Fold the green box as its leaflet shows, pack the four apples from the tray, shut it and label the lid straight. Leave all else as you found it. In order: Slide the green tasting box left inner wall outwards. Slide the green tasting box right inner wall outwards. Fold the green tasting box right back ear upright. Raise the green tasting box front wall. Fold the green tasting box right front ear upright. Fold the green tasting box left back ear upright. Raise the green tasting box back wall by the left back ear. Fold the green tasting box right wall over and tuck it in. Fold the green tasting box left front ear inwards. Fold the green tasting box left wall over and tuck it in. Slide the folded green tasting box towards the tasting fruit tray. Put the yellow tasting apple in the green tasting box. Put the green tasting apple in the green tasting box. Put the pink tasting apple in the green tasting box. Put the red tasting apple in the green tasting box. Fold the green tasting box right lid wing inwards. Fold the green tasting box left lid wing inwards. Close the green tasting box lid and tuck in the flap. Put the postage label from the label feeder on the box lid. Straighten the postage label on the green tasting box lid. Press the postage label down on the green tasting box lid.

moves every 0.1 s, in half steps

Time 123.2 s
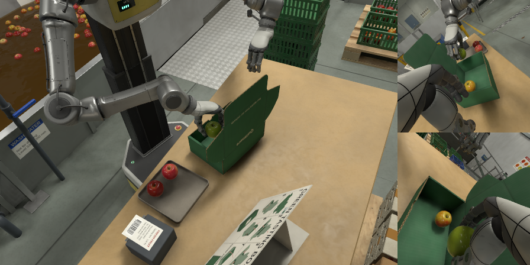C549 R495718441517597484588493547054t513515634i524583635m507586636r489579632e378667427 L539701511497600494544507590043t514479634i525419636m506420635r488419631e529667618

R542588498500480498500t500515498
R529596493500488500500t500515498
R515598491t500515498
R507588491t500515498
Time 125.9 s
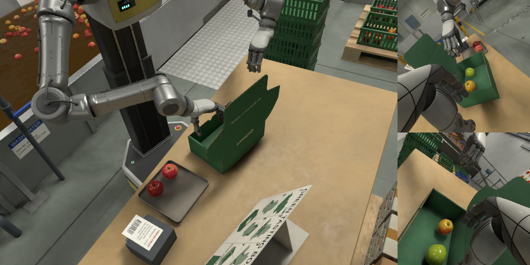C549 R488711440518598497583487555082t511501634i525600636m507600636r489600632e373656419 L539701511497600493544507590043t514479634i525419636m506420635r488419631e529667618

R393532465514500501500
R391536465514500503500
R393534463514500503500
R398530454514500501500
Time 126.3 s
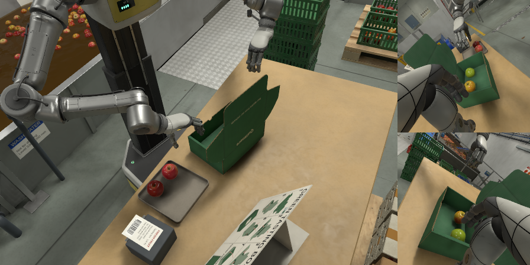C549 R466718433517598507583482553082t511501634i525600636m507600636r489600632e354649418 L538701511497600493544507590043t514479634i525419636m506420635r488419631e529667618

R405524442512500501500
R418526436508500503500
R434532435506498503500
R457544451
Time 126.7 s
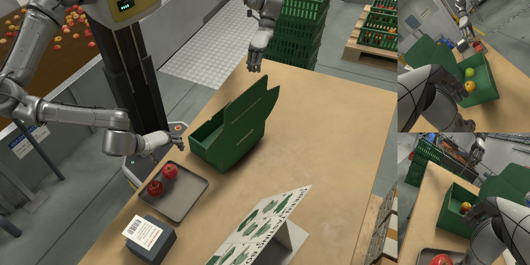C549 R449724420516598513583479552082t511501634i525600636m507600636r489600632e344646420 L538701511497600493544507590043t514479634i525419636m506420635r488419631e529667618

R480550478
R494544497
hold
R500502502
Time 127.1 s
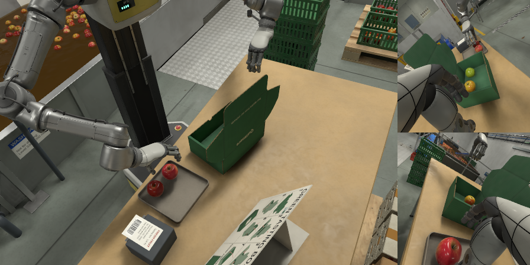C549 R446732417516598514583479552082t511501634i525600636m507600636r489600632e346650422 L538701511497600494544507590043t514479634i525419636m506420635r488419631e529667618

hold
hold
R508536505t500502500i500497500m500497500r500498500
R515570510t501506500i500494500m500494499r500494500
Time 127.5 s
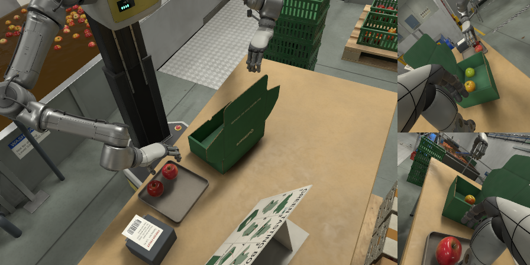C549 R447735417516598514583480552082t511502634i525599636m507600636r489600632e347652422 L538701511497600494544507590043t514479634i525419636m506420635r488419631e529667618

R515580512t501509500i500491500m500491499r500491500
R511564511500502500500t502510500i500490500m500490500r500490500
R505536509t502510500i500490500m500489500r500489500
Rt502510500i500489500m500489500r500489500
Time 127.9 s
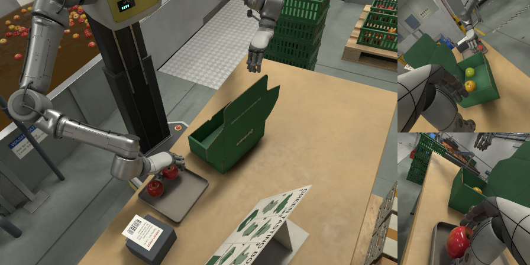C549 R450748419515598514583479552058t512513634i525587636m507587635r489588632e353661426 L539701511497600494544507590043t514479634i525419636m506420635r488419631e529667618

Rt500499500i500499500m499500500r500494500
Rt500505500i499499500m499500500
Rt500511499i499497499m500499499
Rt501514498i499494499m500497499
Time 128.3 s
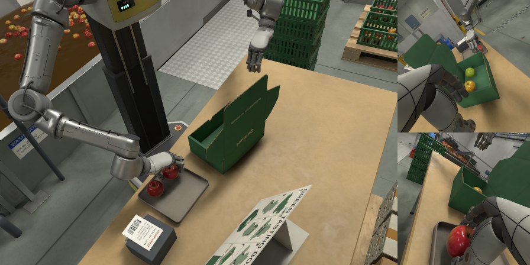C549 R449748419516598514583479552055t513514634i525585636m506586636r489582632e353661426 L538701511497600494544507590043t514479634i525419636m506420635r488419631e529667618

Rt500512499m500496499
Rt500514498i500490499m500492499r500497500
Rt500513499
Rt500514498
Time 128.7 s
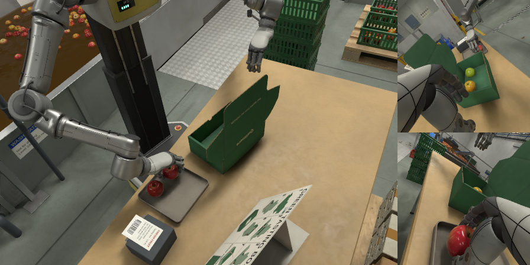C549 R449748419516598514583479552053t513515634i525584635m507585635r489579632e353661426 L538701511497600494544507590043t514479634i525419636m506420635r488419631e529667618

R498494502t500514498
R498474502t500515498m500494499
R500446502t500515498e488468483
R502416502t500515498e480450474
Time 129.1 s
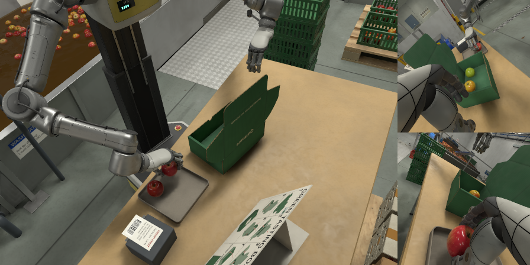C549 R449741419515598514583480552053t513515634i525584635m507585636r489579632e351658424 L538701511497600494544507590043t514479634i525419636m506420635r488419631e529667618

R505398507t500515498e479442472
R518396520500498500500t500515498
R533404535500496500500t500515498
R547414549500496500500t500515498
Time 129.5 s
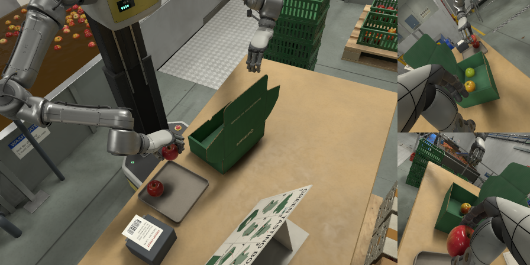C549 R454720424515598513582480553053t513515634i525584635m507585636r489579632e347646419 L538701511497600494544507590043t514479634i525419636m506420635r488419631e529667618

R557420558500496502500t500515498
R562426562t500515498
R568430561500496500500t500515498
R570446561t500515498
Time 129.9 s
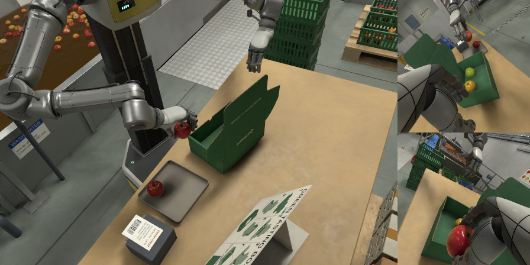C549 R468706436513598513581481555053t513515634i525584635m507585636r489579632e355643415 L538701511497600494544507590043t514479634i525419636m506420635r488419631e529667618

R576462564500496500500t501515498
R576490566t501515498
R576516568500498500500t501515498
R573538570500498500500t501515498
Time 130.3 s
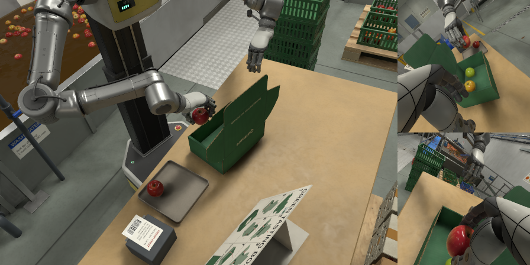C549 R484706450512598514580482557053t513515634i525584636m507585636r489579632e371650416 L538701511497600494544507590043t514479634i525419636m506420635r488419631e529667618

R571546569498496500500t501515498
R569552569t501515498
R570554567498498498500t501515498
R564558561500498498500t501515498
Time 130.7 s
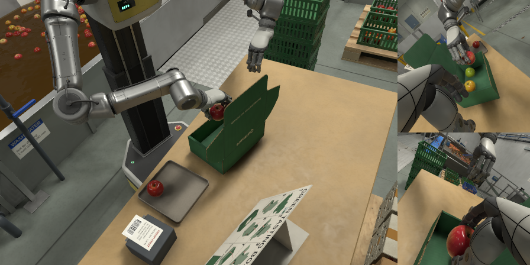C549 R499717464511598513579483559053t513515634i525584636m507585636r489579632e388661423 L539701511497600494544507590043t514479634i525419636m506420635r488419631e529667618

R553566552t501515498
R535582536498498498500t501515498
R518596520t501515498
R505598507t501515498
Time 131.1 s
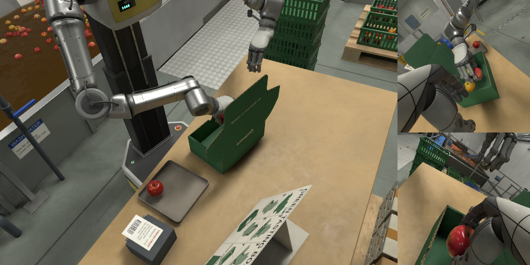C549 R507734471511598513578483560053t513515634i525584636m507585636r489579632e398670432 L539701511497600494544507590043t514479634i525419636m506420635r488419631e529667618

R496590500t501515498
R494572499t501515498
R494548497t501515498
R496522500t501515498
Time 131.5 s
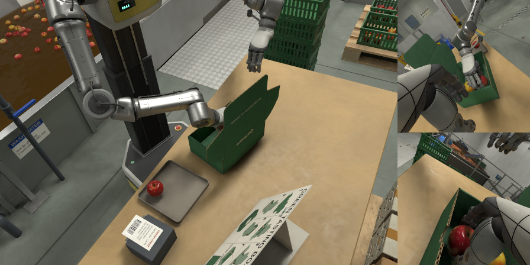C549 R507748470512598513578483560053t513515634i525584636m507585636r489579632e400674437 L539701511497600493544507590043t514479634i525419636m506420635r488419631e529667618

Rt501515498
Rt501515498
Rt501515498
Rt501515498
Rt501515498
R496500500t501515498
Rt501515498
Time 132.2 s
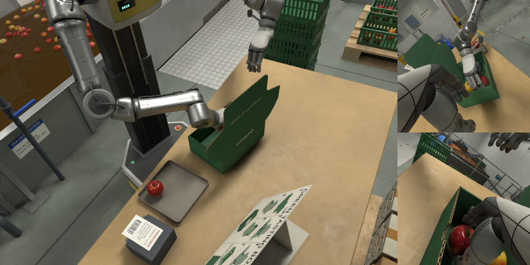C549 R507748470512598513578483560053t513516634i525584635m507585636r489579632e400675437 L539701511497600493544507590043t514479634i525419636m506420635r488419631e529667618

R496500500500500502500t501515498
Rt501515498
Rt501515498
Rt501514498
R496498500t500507499i499496499m500497499
Rt500501500i500500501m500499500
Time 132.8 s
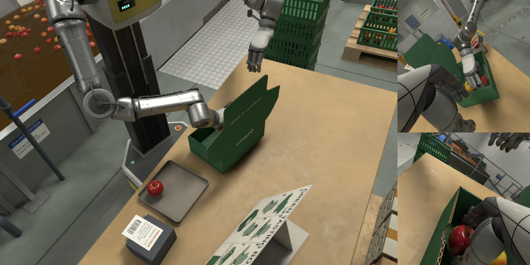C549 R507748470511599513578483560054t513515634i525584635m507586635r489579632e400674437 L539701511497600493544507590043t514479634i525419636m506420635r488419631e529667618

R498496500t500499500i500501500m500501500r500501500
R498492500
R498478500t500499500i500501500m500501500r500502500
R498454500i500501500m500501500r500502500
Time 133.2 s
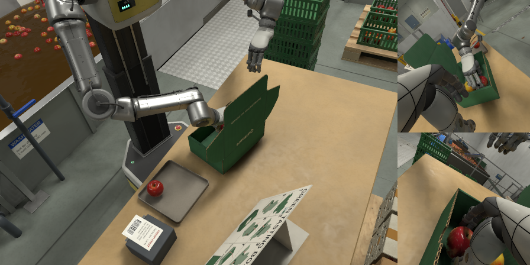C549 R507746470511599513579483560057t512513634i526586636m507587636r489580632e400674437 L539701511497600493544507590043t514479634i525419636m506420635r488419631e529667618

R496428500t499496500i500505500m500505500r500506500
R494406499t499493500i500508500m500508500r500511500
R485404490500502500500t499491500i500510500m500510500r500515500
R471416473500506502500t499493500i499509500m500508500r500514500
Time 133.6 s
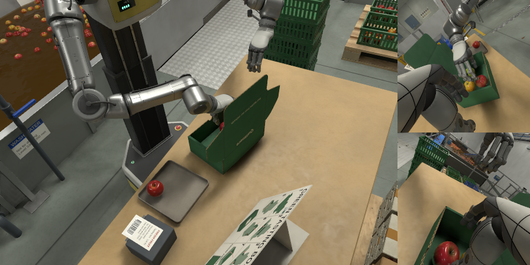C549 R505727469511599512579484559075t511506634i526596636m507597636r489594632e397669431 L539701511497600493544507590043t514479634i525419636m506420635r488419631e529667618

R448440453502510504500
R430464435501514506500
R419480424499518508500
R418488417499522508500
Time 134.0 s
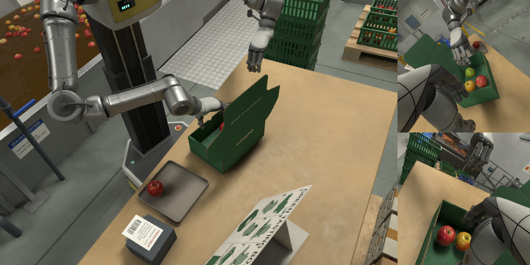C549 R491720455508599511586487549081t511503634i525599636m507600636r489600632e382663424 L538701511497600493544507590043t514479634i525419636m506420635r488419631e529667618

R420496418499526510500
R422502414499530512500
R424506414497534514500
R426508412496536516500
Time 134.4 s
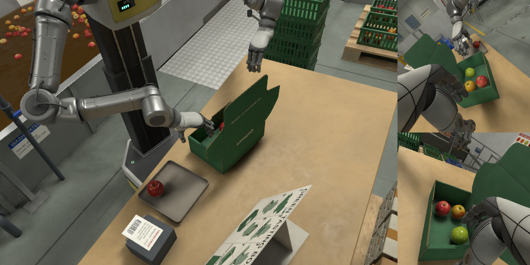C549 R474721436502600508596496528081t511503634i525599636m507600636r489600632e365658421 L538701511497600493544507590043t514479634i525419636m506420635r488419631e529667618

R427508410496536516500
R427508410496536516500
R429510410497536514500e454474497
R429510410497536514500
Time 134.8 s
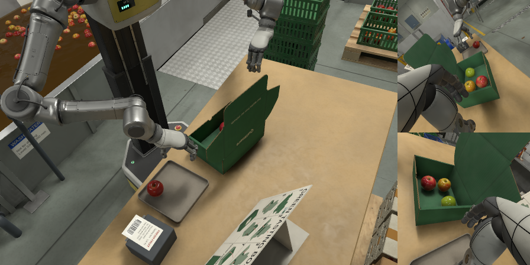C549 R459723417494600507600506502081t511503634i525599636m507600636r489600632e353654421 L538701511497600493544507590043t514479634i525419636m506420635r488419631e529667618

R428506412497536514500
R426506416496536516500
R427508426497534514500
R433514443497530512500
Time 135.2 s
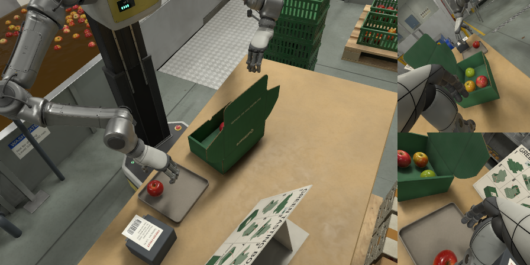C549 R444725400486599509596516477081t511503634i525599636m507600636r489600632e345649421 L538701511497600494544507590043t514479634i525419636m506420635r488419631e529667618

R451526465497522508500
R475542485
R494540499500502502500
R500522504
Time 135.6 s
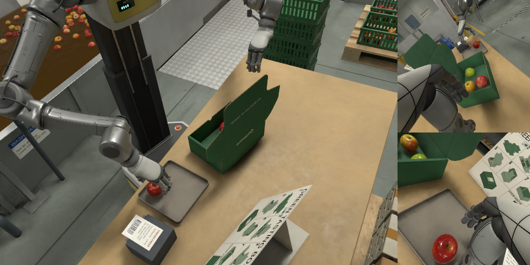C549 R439732397483598509594519470081t511503634i525599636m507600636r489600632e343651424 L538701511497600494544507590043t514479634i525419636m506420635r488419631e529667618

hold
hold
hold
hold
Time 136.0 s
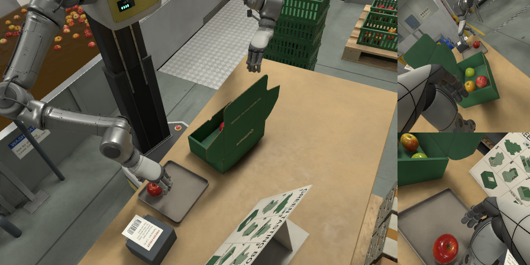C549 R439732397483598509594519470081t511503634i525599636m507600636r489600632e343652424 L538701511497600494544507590043t514479634i525419636m506420635r488419631e529667618

R500498502
R502498502
hold
hold
hold
